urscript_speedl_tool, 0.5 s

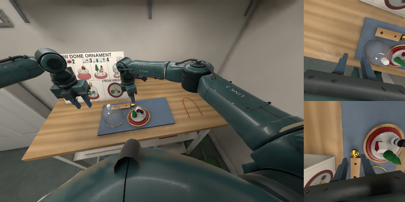R -119 432 426, 0 100 1, 42 1 -91, 36. L -311 351 303, -1 100 0, 98 1 18, 36. Base. Camera 510, 0 73 68, 100 0 0

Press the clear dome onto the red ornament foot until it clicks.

speedl(in_tool([-0.004, 0.002, 0.038, 0.00, 0.00, 0.00]), a=5) # right
rq_move(172) # right
speedl(in_tool([0.001, -0.001, 0.001, 0.00, 0.00, 0.00]), a=5) # left
rq_move(171) # left
set_base([0.000, 0.000, 0.000])
